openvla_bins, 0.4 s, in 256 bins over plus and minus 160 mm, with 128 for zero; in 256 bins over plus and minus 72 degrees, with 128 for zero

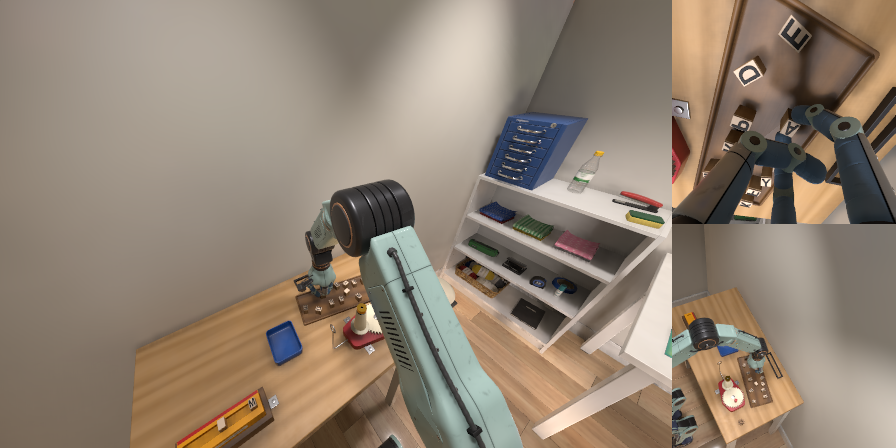R -46 255 815, 1 82 57, -31 -54 78, 27, tips 0 28 103, 16 8 148, -16 9 149. Base. Camera 707, 0 -82 -57

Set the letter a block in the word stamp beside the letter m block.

128 121 123 128 128 128 22 128 128 127 128 128 128 128 128 128 128 128 128
